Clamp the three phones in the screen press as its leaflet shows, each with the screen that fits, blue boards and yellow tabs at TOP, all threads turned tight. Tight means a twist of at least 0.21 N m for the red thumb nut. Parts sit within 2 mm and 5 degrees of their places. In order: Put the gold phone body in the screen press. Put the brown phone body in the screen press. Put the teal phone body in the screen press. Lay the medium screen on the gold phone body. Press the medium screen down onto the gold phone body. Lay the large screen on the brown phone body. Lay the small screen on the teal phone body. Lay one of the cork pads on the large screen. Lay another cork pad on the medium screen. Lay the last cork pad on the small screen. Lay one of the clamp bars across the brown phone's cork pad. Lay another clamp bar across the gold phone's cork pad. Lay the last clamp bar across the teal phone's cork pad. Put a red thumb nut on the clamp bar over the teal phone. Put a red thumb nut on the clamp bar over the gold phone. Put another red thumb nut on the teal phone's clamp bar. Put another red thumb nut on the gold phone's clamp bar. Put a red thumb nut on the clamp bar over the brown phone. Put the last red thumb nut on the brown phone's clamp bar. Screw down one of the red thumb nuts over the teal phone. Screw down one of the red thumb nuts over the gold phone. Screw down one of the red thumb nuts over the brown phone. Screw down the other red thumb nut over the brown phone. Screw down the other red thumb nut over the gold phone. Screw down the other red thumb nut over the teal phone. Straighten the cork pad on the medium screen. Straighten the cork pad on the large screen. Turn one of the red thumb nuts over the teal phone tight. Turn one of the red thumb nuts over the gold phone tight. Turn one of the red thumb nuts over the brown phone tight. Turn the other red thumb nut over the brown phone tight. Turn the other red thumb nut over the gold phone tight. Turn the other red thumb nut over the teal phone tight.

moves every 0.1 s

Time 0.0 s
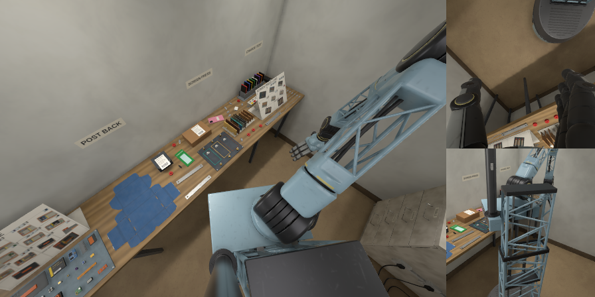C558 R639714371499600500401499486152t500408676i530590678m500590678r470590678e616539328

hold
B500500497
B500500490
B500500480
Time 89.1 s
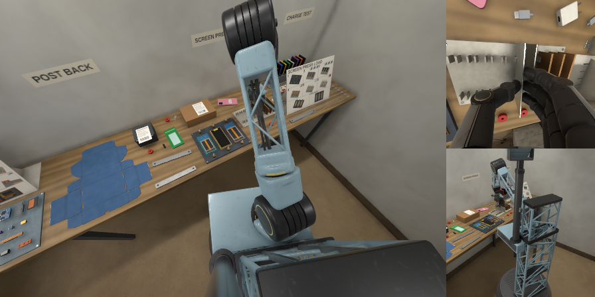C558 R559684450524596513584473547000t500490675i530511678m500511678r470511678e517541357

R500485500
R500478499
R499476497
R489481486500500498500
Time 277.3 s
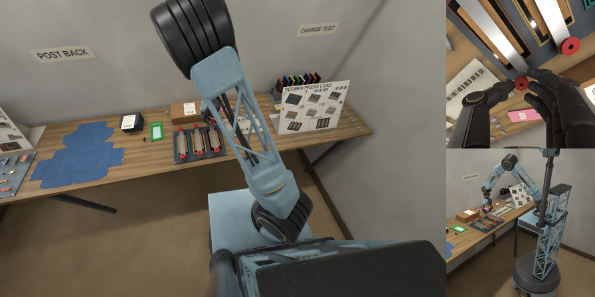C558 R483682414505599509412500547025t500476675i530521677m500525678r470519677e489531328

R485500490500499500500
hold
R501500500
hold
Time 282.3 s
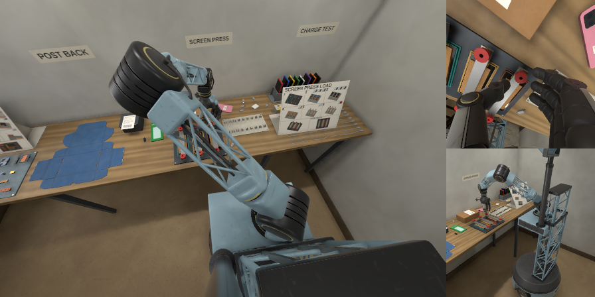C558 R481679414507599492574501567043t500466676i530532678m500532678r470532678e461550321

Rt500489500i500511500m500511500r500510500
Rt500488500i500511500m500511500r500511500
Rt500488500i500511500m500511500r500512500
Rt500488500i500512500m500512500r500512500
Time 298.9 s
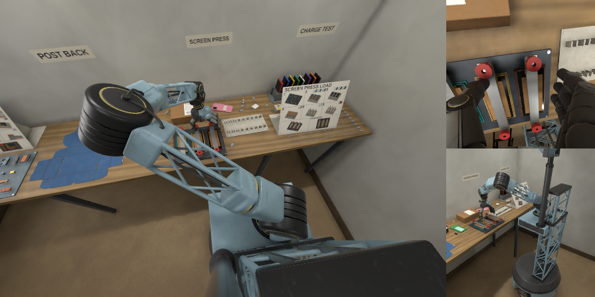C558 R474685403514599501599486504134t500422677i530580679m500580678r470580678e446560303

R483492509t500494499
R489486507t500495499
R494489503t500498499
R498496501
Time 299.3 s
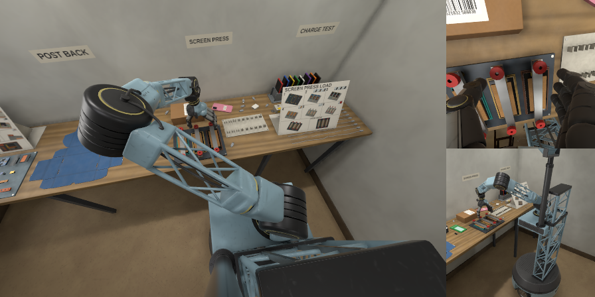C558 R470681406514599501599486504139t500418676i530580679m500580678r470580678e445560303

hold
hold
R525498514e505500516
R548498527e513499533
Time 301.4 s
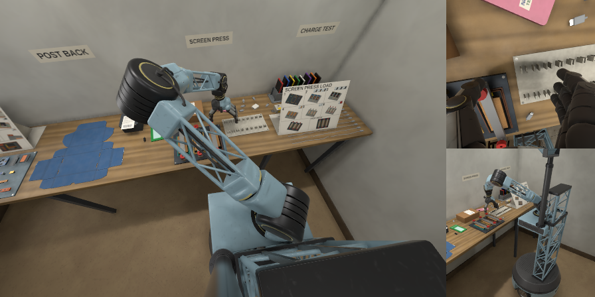C558 R505685420514599501599486502142t500415675i530580679m500580678r470580678e456559325

R513500477e499492489
R502501473t500501501
R490501476
R482501482
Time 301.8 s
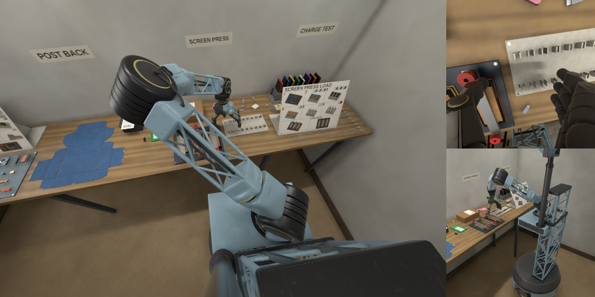C558 R507685411513599501599487502135t500422677i530580679m500580678r470580678e455556320

R476501492t500496499
R475501502t500493498
R479501514t500491498
R486500523t500491498e495513509
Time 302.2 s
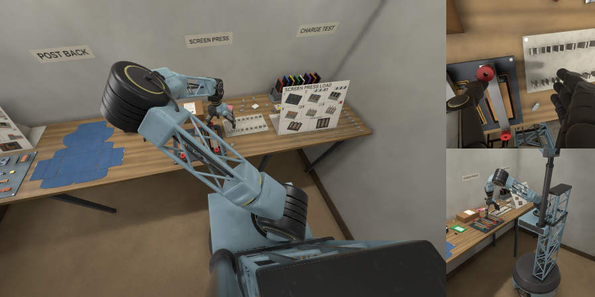C558 R498685411514599500599486505139t500418676i530580679m500580678r470580678e453557317

R499500526t500495499e499513516
R510500523501501500500t500499499
R518500515t500502500
R523499506t500504501
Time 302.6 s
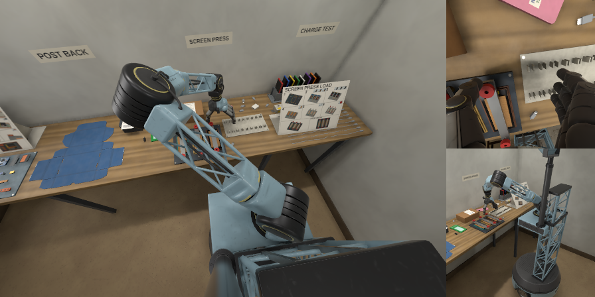C558 R500685419514599501599486504147t500410674i530580679m500580678r470580678e454561323

R524499495t500507502
R522500485t500510503
R512500475t500511503e501490489
R499501470e496491482
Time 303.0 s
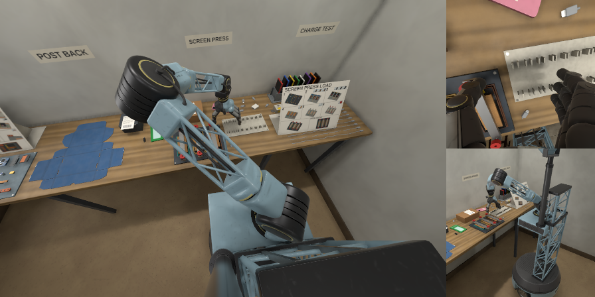C558 R508685415514599501599486501138t500418676i530580679m500580678r470580678e456558323

R487501477t500503501
R481501484t500499500
R477501494t500496499
R475500504t500493498
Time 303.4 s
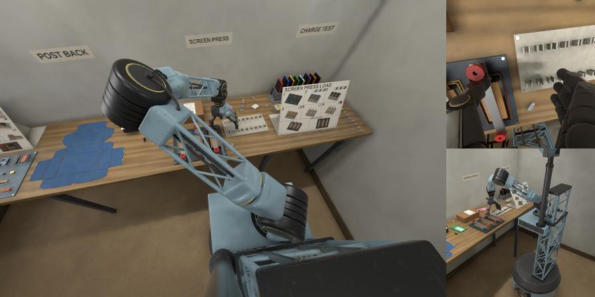C558 R502685409514599501599486504132t500425678i530580679m500580678r470580678e453556316

R480500516t500492498
R488500525t500491497e497513512
R502500526t500495499e501513518
R513499522t500499500e505508520
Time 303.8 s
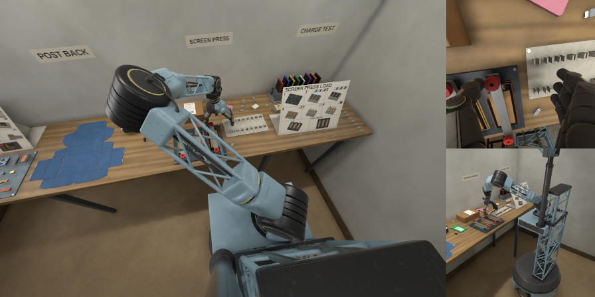C558 R497685416514599501599486505144t500413674i530580679m500580678r470580678e453560320

R520499514
R524500505t500505501
R524500493t500508502
R521500482t500511503
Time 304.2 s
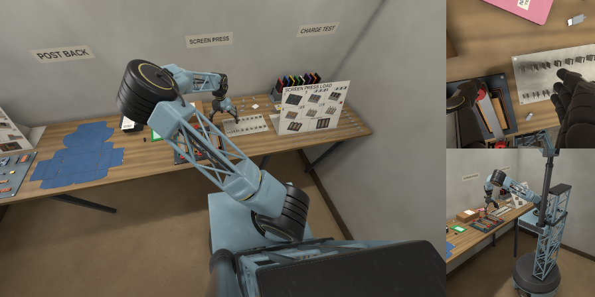C558 R506686420514599501599486501146t500410673i530580679m500580678r470580678e456560325

R510500474t500510503
R496501471t500506502e496492481
R485501479t500502501e492497480
R480501486t500499500e491500483
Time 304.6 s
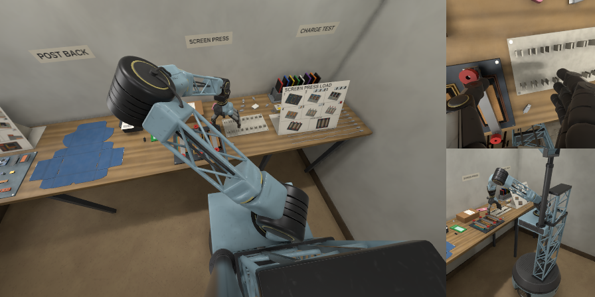C558 R506685410514599501599486503133t500424677i530580679m500580678r470580678e455556319

R477501497t500495499e491504489
R476501507t500493499e492509496
R482500517t500491498e495511505
R490499526t500491498
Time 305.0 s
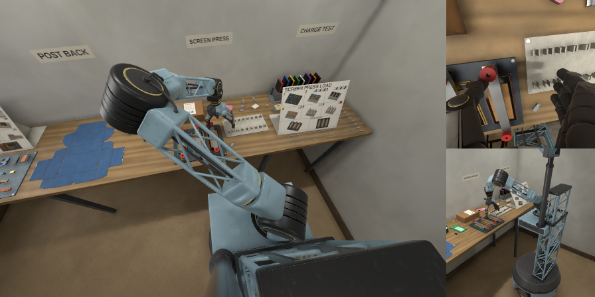C558 R497685411514599501599486506139t500418676i530580679m500580678r470580678e452558317

R504500526t500496499
R515500521
R522500513t500503501
R525499504t500506501
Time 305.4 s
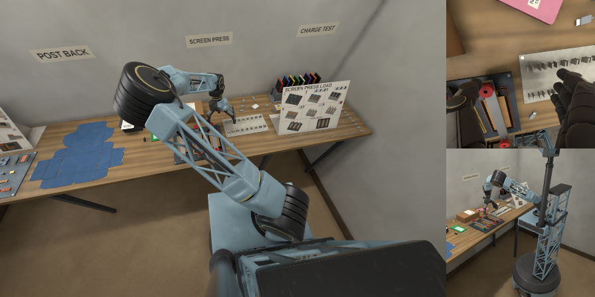C558 R501685420514599501599486504148t500409674i530580679m500580678r470580678e455560324

R524499491t500509502e505495502
R520500480t500511503
R508502472t500509503
R494502472t500505501
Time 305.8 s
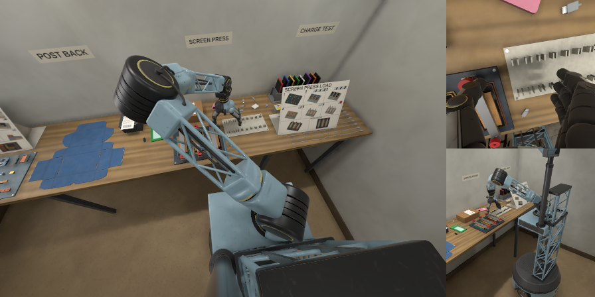C558 R508685414513599501599487502138t500419676i530580679m500580678r470580678e456557323

R484500480t500501501
R478500487t500499500
R476500497t500496499
R476499506e491509495
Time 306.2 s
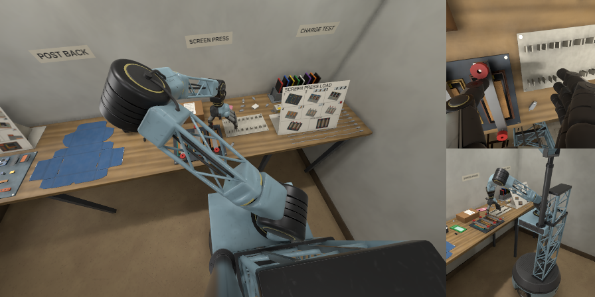C558 R502685408514599501599486504135t500422677i530580679m500580678r470580678e453556315

R481492509t500494499e493506496
R488486507t500496499e498500496
R495489503
R499496502t500500499
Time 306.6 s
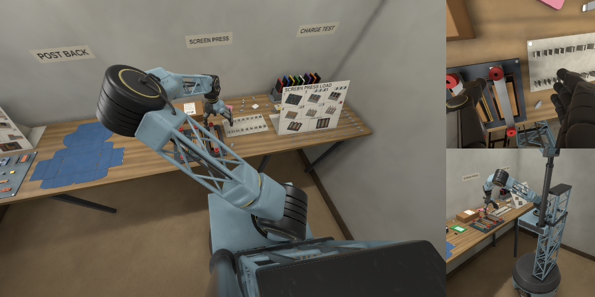C558 R494681411514599501599486504140t500417676i530580679m500580678r470580678e451557313

hold
hold
R508497485500490500500t500500501
R515495470500479500500
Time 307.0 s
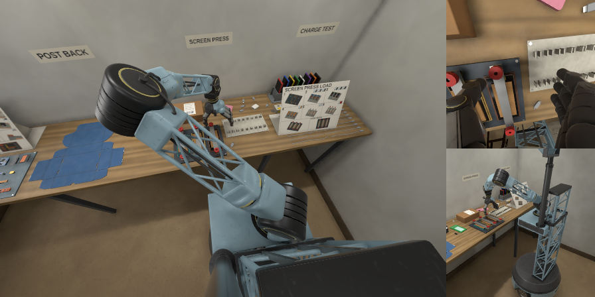C558 R496681408514599502598486510140t500417675i530580679m500580678r470580678e453554311

R520494459500473500500
R523498455500470500500e529457476
R523501454500469500500e534458479
R524500455500470499500
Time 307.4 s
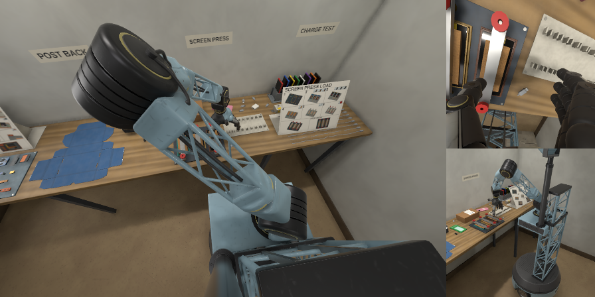C558 R505680390511599508585486551140t500417676i530580679m500580678r470580678e466535302

R521502460499473499500
R517507466499477500500
R512509476500483500500
R507506488t500501500
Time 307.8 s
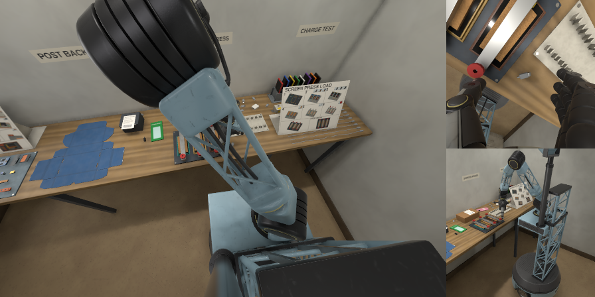C558 R512681375507599511562487577140t500416676i530580679m500580678r470580678e483521300

hold
hold
hold
hold
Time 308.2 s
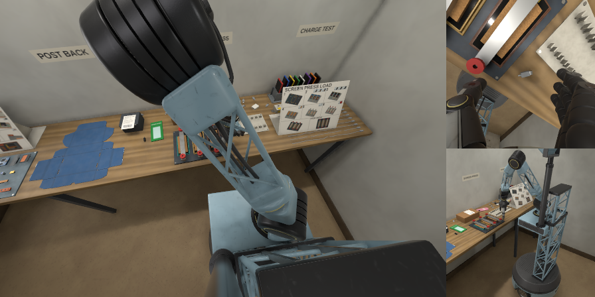C558 R512682375508599512561486578140t500417676i530580679m500580678r470580678e483521300

hold
hold
R501504498499500500500
R500508497
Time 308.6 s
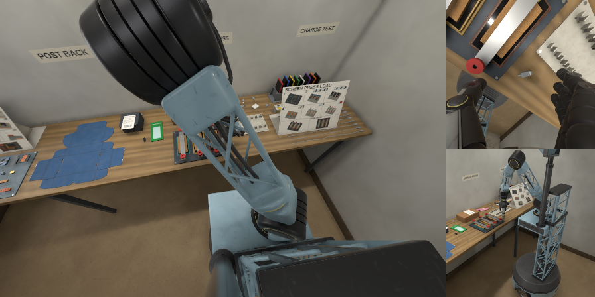C558 R512683374508599511561486578139t500417676i530580679m500580678r470580678e483522301

R493507496
R484502495
R480500496
R479500499
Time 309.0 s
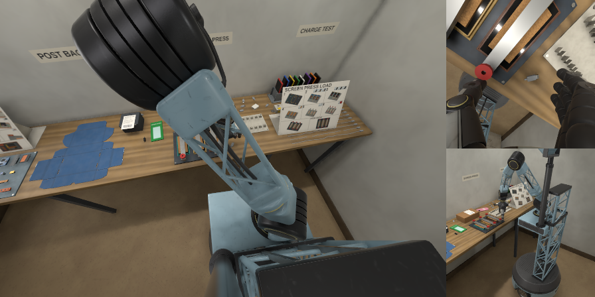C558 R507684373509599511561486578140t500417676i530580679m500580678r470580678e480523299

R480500506e483509492
R481500513500500500500e483512498
R487500521
R498500525t500503501
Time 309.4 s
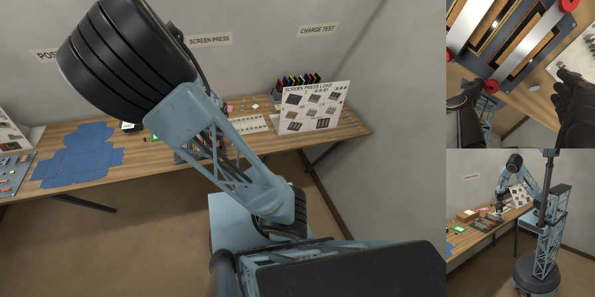C558 R500685377509599510560486579143t500414675i530580679m500580678r470580678e474527298

R509500523t500505501
R518500518t500508502
R525500507t500510503
R529500496t500510503
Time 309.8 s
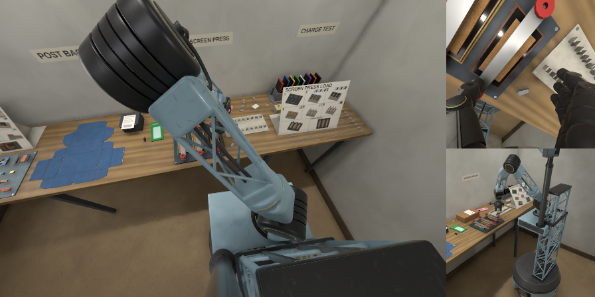C558 R504685385508599511563486576140t500417676i530580679m500580678r470580678e475528304

R524500483
R514500478
R501500477t500499500e503493486
R491501478t500496499
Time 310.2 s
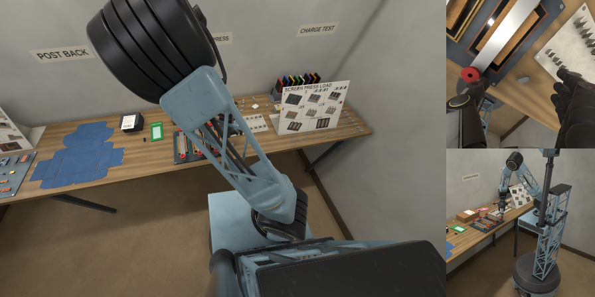C558 R511685378508599511561486578133t500424678i530580679m500580678r470580678e480524303

R482501484t500494498
R477500493t500492498
R475500506t500491498
R478500516t500495499
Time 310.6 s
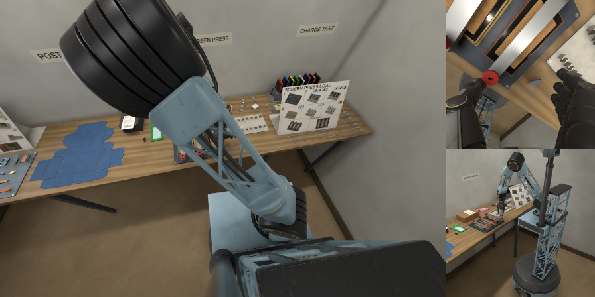C558 R502685374509599511559486579141t500416676i530580679m500580678r470580678e476525297

R489500522t500499499
R500499524
R511499523t500504501
R520500517t500506502e505503517
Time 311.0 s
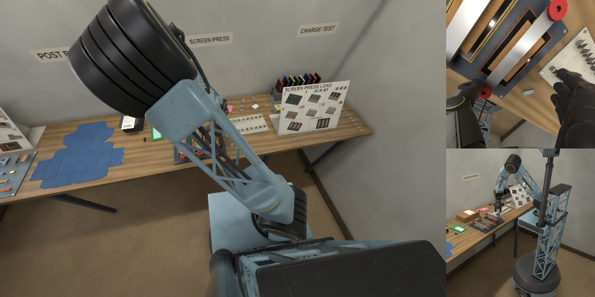C558 R501685382509599511561486578148t500409673i530580679m500580678r470580678e474528302

R526500506t500510503e509498513
R529500494t500511504
R524501481t500507502
R512501476
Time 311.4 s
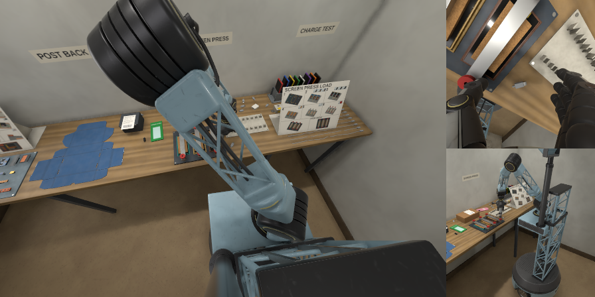C558 R510685382508599511563487577135t500422677i530580679m500580678r470580678e478526305

R499500476t500499500
R489500479t500497500
R481500486t500494499
R475500495t500492498
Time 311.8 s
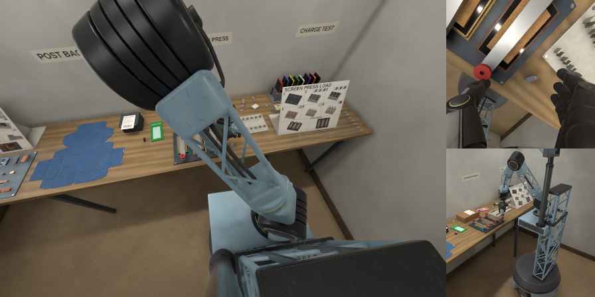C558 R507685373509599511560486579133t500424678i530580679m500580678r470580678e479523299

R475500508t500492498
R480500517t500496499e482513500
R491500523t500499499
R502500525
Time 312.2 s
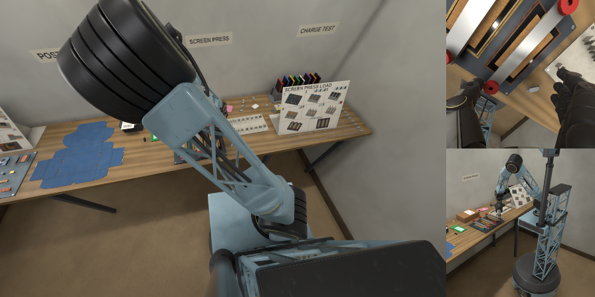C558 R499685378509599511560486579145t500412675i530580679m500580678r470580678e473528298

R514500522t500504501
R522499515t500507502
R527499503t500510503
R529500491t500512504
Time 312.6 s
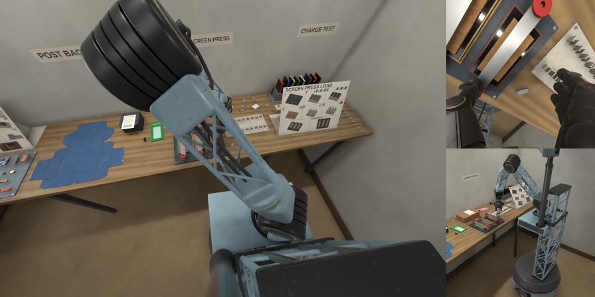C558 R505684385508599511564487576142t500415675i530580679m500580678r470580678e476528304

R523502479
R509501476e509491490
R497500477
R487500480t500497499
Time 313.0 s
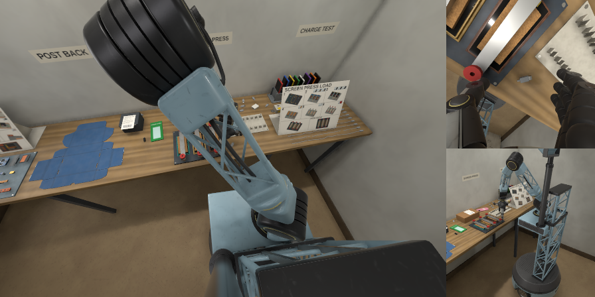C558 R510685376508599511561486578132t500425678i530580679m500580678r470580678e480524302

R479500487t500493499
R475500496t500491498
R475500510t500491498
R481500519t500496498
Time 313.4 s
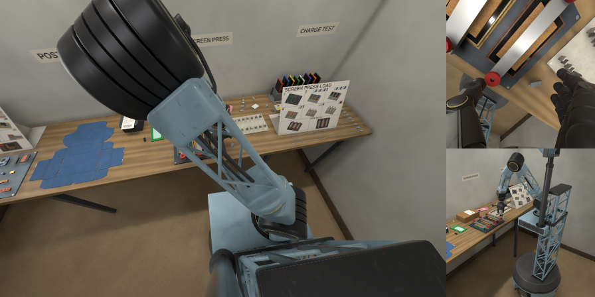C558 R501685374509599511560486579141t500416676i530580679m500580678r470580678e476525297

R493500525
R504500526t500501500e494510517
R515500521t500503501
R523499514t500506502
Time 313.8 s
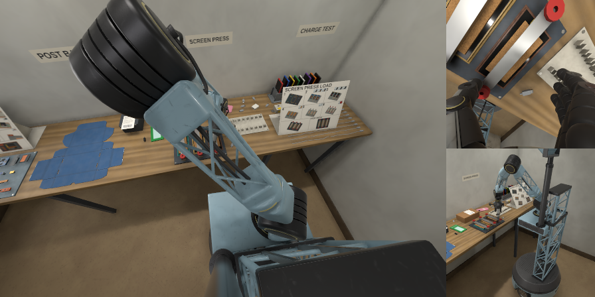C558 R501685383508599510561487578148t500409673i530580679m500580678r470580678e473529302

R528499504t500509503
R530500493t500509503
R524494488t500505502
R513486492t500501501
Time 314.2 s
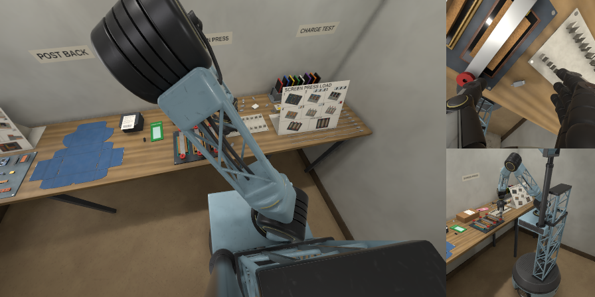C558 R511683383508599510562487577138t500419676i530580679m500580678r470580678e479526306

R506489496t500499500
hold
R500500501
hold
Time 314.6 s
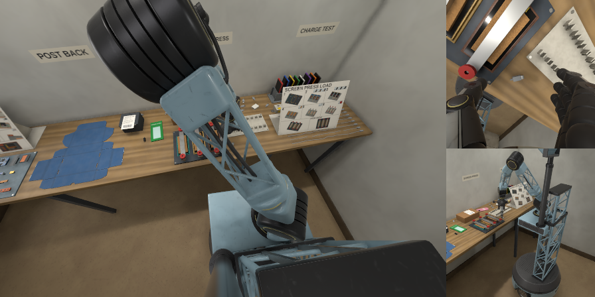C558 R513681382508599511561486578139t500418676i530580679m500580678r470580678e481524303

hold
hold
hold
R501500501
hold
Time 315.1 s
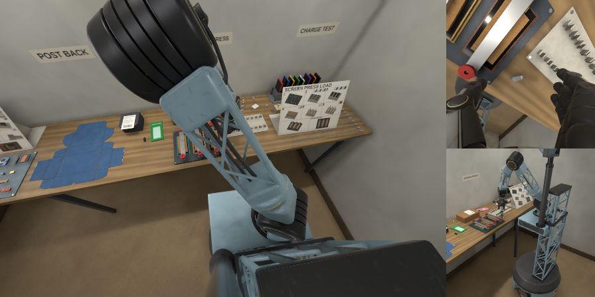C558 R513681382509599511561486578139t500418676i530580679m500580678r470580678e481524303

hold
hold
R477498486e504493485
R453498474e508487474
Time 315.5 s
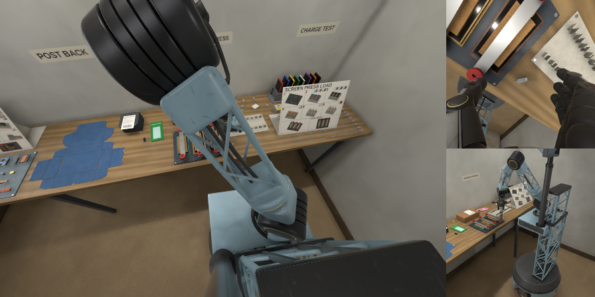C558 R506680378508599511561486578139t500418676i530580679m500580678r470580678e482523301

R443505468e499493474
R447513471e485504478
R467511482e487506487
hold
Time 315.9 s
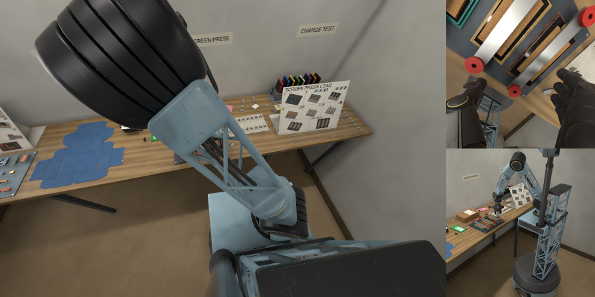C558 R489684369510599511561485578139t500418676i530580679m500580678r470580678e478522291

hold
R501500501
hold
hold
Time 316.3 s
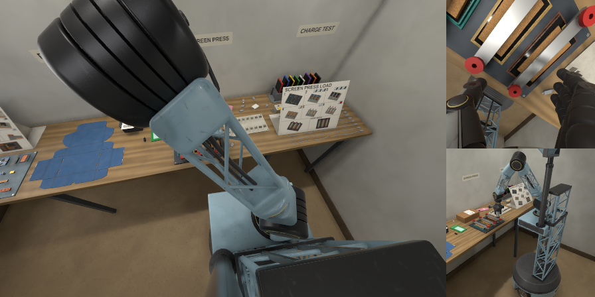C558 R488684369509599511561486578139t500418676i530580679m500580678r470580678e478522292

hold
R499501500
R497501500
R491501498
